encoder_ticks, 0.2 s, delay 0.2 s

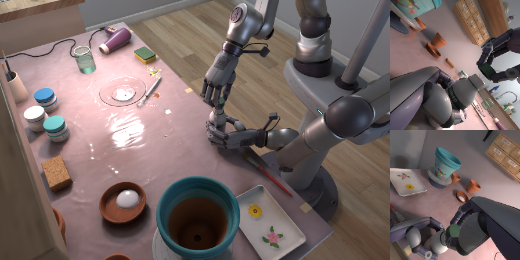R joints -27 35 111 -74 15 63, 553 11 171, 1 0 -100, 89 46 1, 28, tips 17 28 136, 24 71 137, 6 74 138, -13 67 134. L joints 9 67 114 139 77 -108, 553 -5 62, 32 -95 -5, -95 -32 2, 42, tips 18 -20 137, 25 -79 138, 6 -79 137, -14 -81 133. Camera 887 596 779, -26 -62 -74, -92 39 0
1740,2443,3316,1208,2223,2764,28,17,28,136,24,71,137,6,74,138,-13,67,134,2156,2810,3342,3627,2920,815,42,18,-20,137,25,-79,138,6,-79,137,-14,-81,133

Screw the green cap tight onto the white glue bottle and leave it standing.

1758,2442,3340,1115,2208,2845,13,19,49,130,23,59,134,5,63,134,-14,68,134,2156,2810,3342,3627,2920,815,28,20,-55,126,23,-56,132,5,-67,134,-15,-76,133
